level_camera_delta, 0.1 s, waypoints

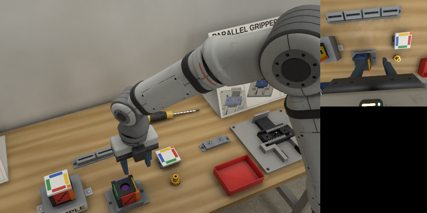R -61 687 482, 1 100 0, 92 0 40, 53. Camera 1584, 0 69 72, 100 0 0

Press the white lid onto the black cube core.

R542502542499499500525
